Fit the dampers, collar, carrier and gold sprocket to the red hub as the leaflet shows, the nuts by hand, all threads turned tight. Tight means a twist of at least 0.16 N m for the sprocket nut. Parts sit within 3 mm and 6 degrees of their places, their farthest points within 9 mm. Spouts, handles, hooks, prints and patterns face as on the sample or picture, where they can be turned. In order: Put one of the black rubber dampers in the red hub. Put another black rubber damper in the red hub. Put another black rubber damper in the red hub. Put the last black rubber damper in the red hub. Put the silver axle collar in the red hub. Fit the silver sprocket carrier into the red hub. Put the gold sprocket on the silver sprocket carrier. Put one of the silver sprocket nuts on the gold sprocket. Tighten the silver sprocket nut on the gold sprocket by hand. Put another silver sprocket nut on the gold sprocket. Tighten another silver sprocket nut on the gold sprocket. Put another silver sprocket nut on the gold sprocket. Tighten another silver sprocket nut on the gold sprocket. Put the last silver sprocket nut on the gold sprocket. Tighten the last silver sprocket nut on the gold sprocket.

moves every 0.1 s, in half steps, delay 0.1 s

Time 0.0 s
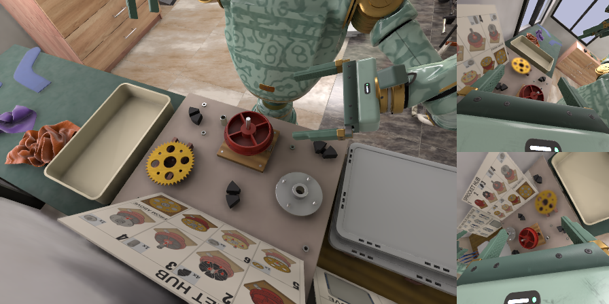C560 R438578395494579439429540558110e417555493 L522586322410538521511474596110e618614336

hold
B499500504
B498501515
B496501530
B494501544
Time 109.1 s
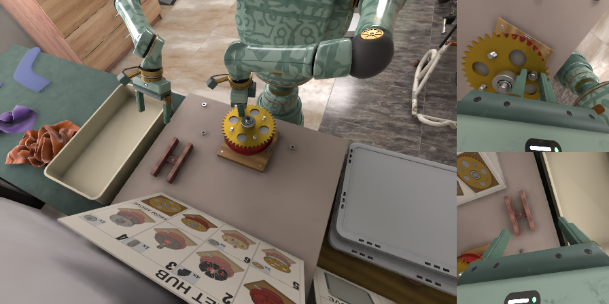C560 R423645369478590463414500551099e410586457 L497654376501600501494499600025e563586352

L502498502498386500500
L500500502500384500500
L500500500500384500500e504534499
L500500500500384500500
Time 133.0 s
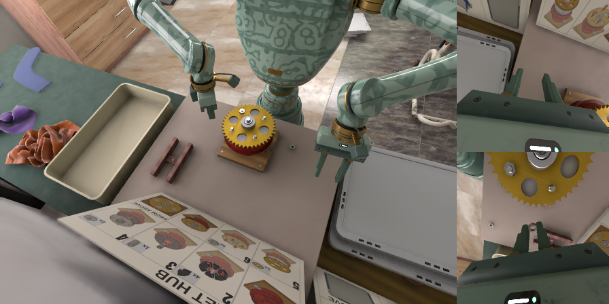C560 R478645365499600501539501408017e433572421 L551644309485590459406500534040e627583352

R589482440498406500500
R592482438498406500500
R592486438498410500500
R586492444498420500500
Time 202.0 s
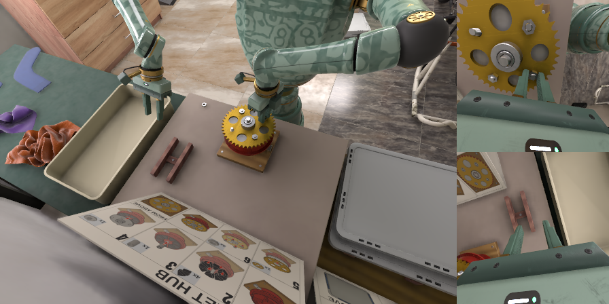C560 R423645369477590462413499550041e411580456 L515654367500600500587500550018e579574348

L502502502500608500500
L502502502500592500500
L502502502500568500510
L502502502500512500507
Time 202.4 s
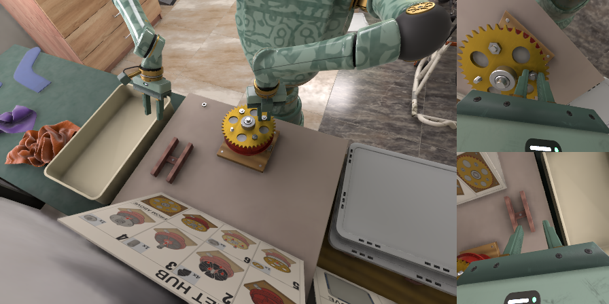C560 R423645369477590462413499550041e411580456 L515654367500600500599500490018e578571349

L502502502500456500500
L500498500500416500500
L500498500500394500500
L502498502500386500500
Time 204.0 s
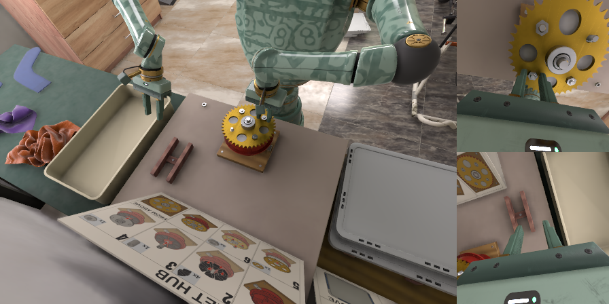C560 R423645369477590462413499550041e411580456 L515654367500600500404500527025e582587346

L500500502500384500500
L500500502500384500500
L500500500500388500500
L502500500500404500500e502516500
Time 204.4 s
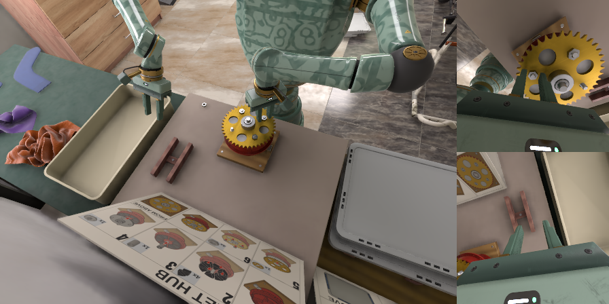C560 R423645369477590462413499550041e411580456 L515654367500600500423500436025e583593346

L502500500500426500500
L500498502500458500500
L500498502500486500500
hold
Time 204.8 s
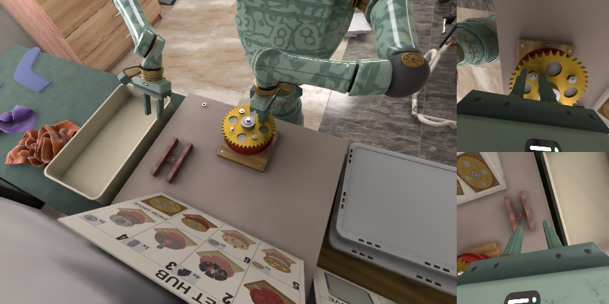C560 R423645369477590462413499550041e411580456 L515654367500600500450500413025e583595346

hold
L502500500500530500475
L502498500500562500500
L502498500500588500500
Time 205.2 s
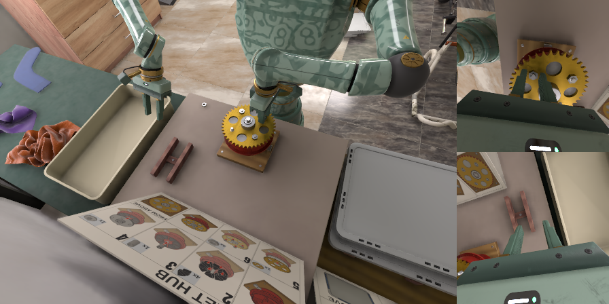C560 R423645369477590462413499550041e411580456 L515654367500600500432500426018e583593346

L502498500500606500500
L500498500498614500500
L500500500498616500500
L500500500500616500500
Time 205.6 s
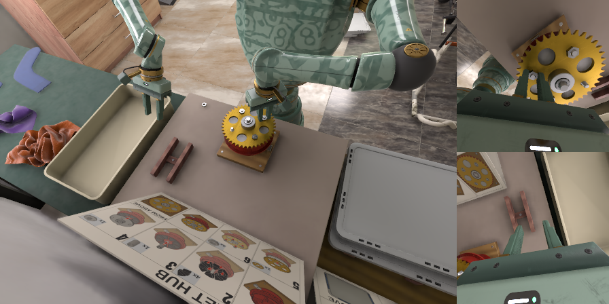C560 R423645369477590462413499550041e411580456 L515654367500600500401500488018e582587346

L500500500500614500500
L500500500498600500500
L500500500498586500500
L500500500500570500500
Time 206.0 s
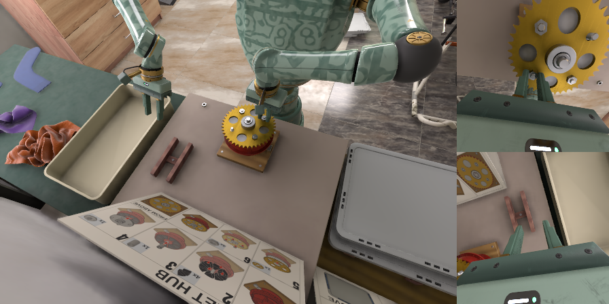C560 R423645369477590462413499550041e411580456 L515654367500600500427500569018e581582346

L500500500500560500500
L500500500498556500500
L500500500498554500500
L500500500500554500500
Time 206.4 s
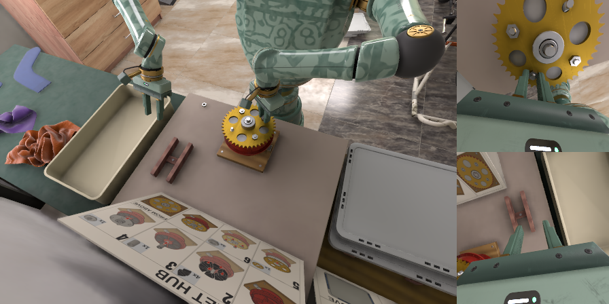C560 R423645369477590462413499550041e411580456 L515654367500600500463500593018e581580347

L500500502500554500500
L500500502500554500500
L500500502500552500500
L500500502500554500500
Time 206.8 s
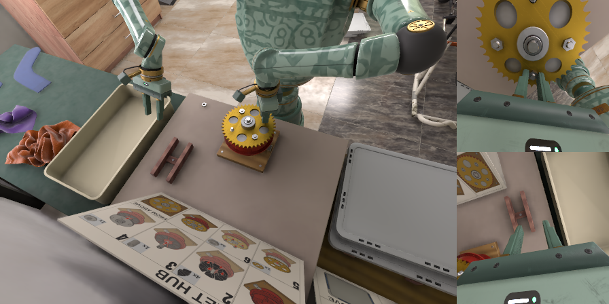C560 R423645369477590462413499550041e411580456 L515654367500600500497500600018e580578347

L500500502500554500500
L500500502500482500500
hold
hold
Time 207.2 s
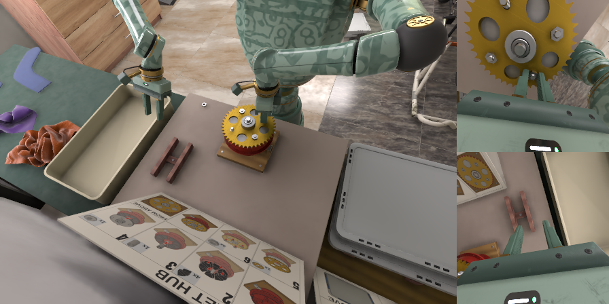C560 R423645369477590462413499550041e411580456 L515654367500600500504500600018e580578347

hold
hold
L502500500500518500500
L502500500500534500500
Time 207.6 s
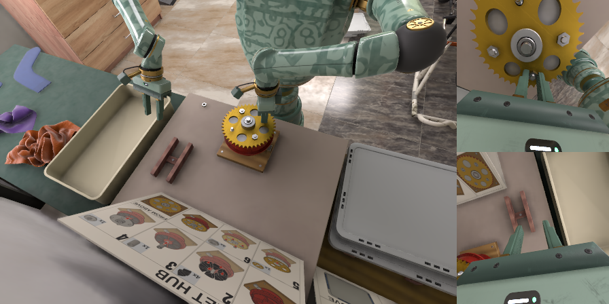C560 R423645369477590462413499550041e411580456 L515654367500600500508500600017e580578347

L502500500500530500500
hold
hold
hold
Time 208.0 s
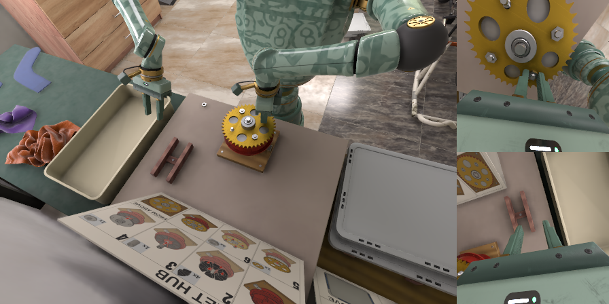C560 R423645369477590462413499550041e411580456 L515654367500600500520500598018e580577347

hold
L502498502500502500510
L502498502500502500508
hold
L500500500
R503492505 L500490500
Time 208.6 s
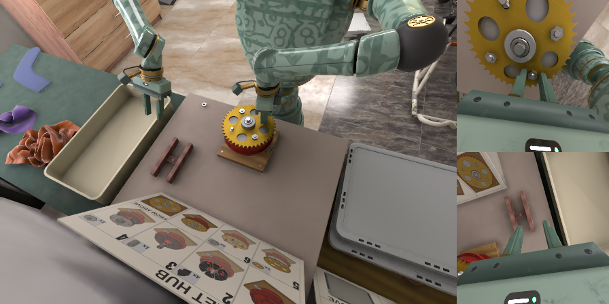C560 R423645369477590462413499550041e411580456 L515654367500600500521500598026e580577347

R508478512502498500500 L500470500500498500500
R519484530507496497490 L509448485497486504514
R536514556511494496500 L521434463494468511500
R550540575515492495500 L539448438491450517500
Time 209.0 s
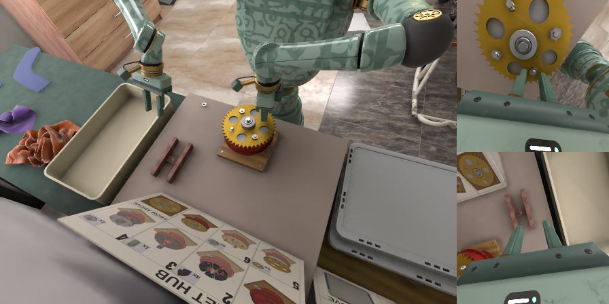C560 R427644376480592465412499547031e410579460 L517644363496600498509502600040e586572347

R557550585518488491500 L551478414490438518500
R560556591522486490500 L559498397490430520500
R560556591524486490500e494512521 L561506396488428522500
R561556594525486489500e497514516 L563506396485426524500
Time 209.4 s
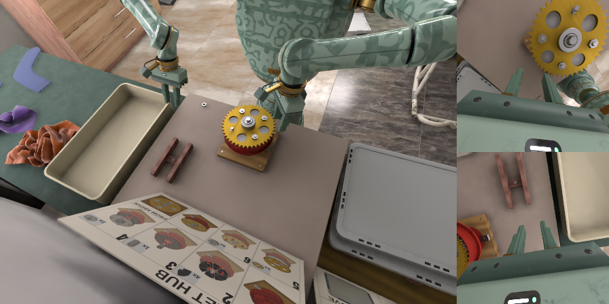C560 R438654392487596476408498540031e409582466 L527642346486598487465507594040e607574347

R559554593524486490500e498518510 L563504398488426522500
R554560586522486490500e500520502 L560504400488430520500
R545568570520488492500 L560508404488436518500
R531568549518490493500 L554506413489446516500
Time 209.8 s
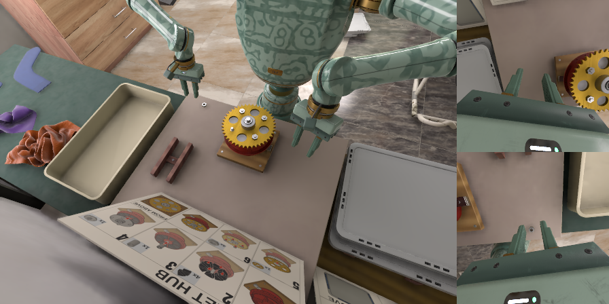C560 R452668413497600493404499529031e408587466 L542643321482593468418504557040e622579350

R517564528513492494500 L544504429491458513500
R508552512507496495500 L533502447494470509500
R503538505503498496500 L523502466495482505500
R500520502 L512500482498490502500
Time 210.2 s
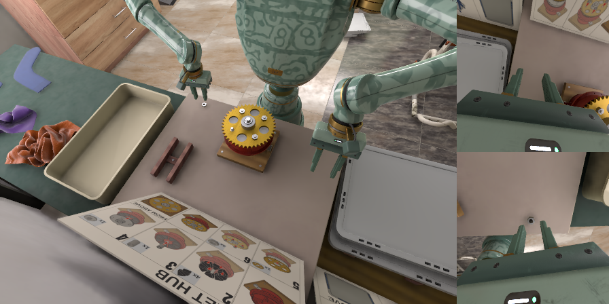C560 R454679416500600500403500525031e409593463 L550644310484591461407500537040e626582352

R500506500 L505498493
hold
R500500500
hold
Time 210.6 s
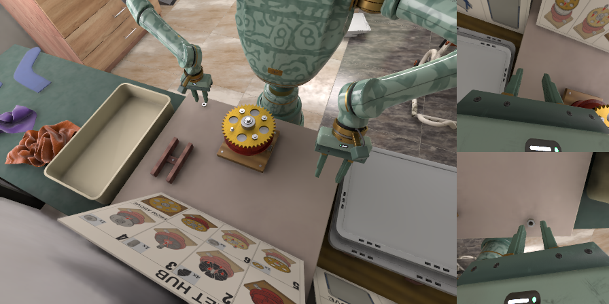C560 R454681416500600500403500525031e409593463 L551644308485590460406500534040e626582352

R502506502502494500500
R506518501502482502500
R508524500500478502500
R506526499500482500500
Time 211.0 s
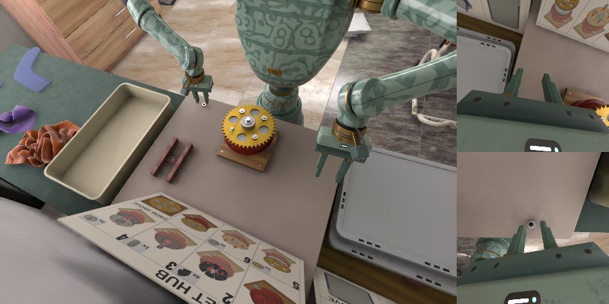C560 R455684416499600500401499515031e410594460 L551644308485590460406500534040e626582352

R504524503500490500500
R502522502500496500500
R502514500
R500506500
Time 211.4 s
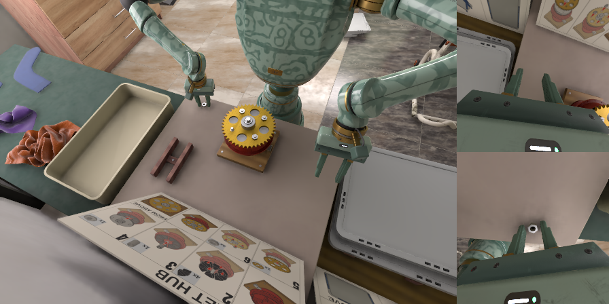C560 R455688417500600500400499510030e410596458 L551644308485590460406500534040e626582352

R500506500500500500470
hold
hold
hold
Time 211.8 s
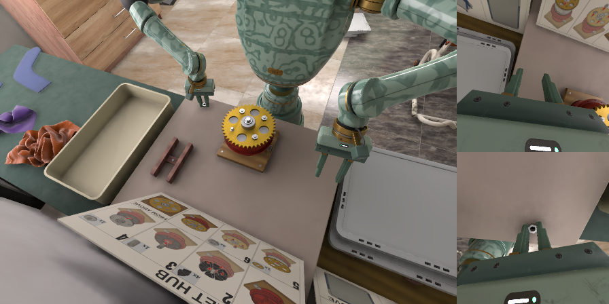C560 R456688416500600500400500510017e410597458 L551644308485590460406500534040e626582352

hold
hold
R498486502500494500500
R498462500500484500500e497470504
R504432493500460500500
